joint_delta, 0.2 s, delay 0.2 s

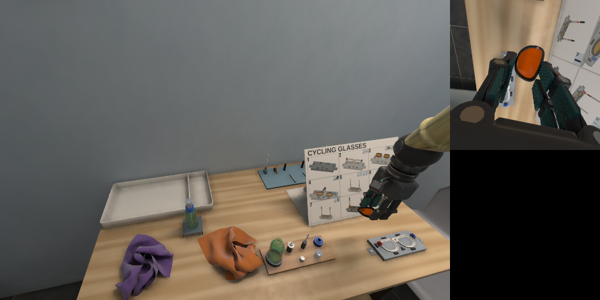R joints 156 14 -18 124 -12 -29 -109, 560 -430 172, 0 -1 -100, 99 12 0, 36. Torso joints 613. Base. Camera 137 8 678, 81 7 -59, 9 -100 0

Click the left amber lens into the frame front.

R505585436464409492399492 B500500500
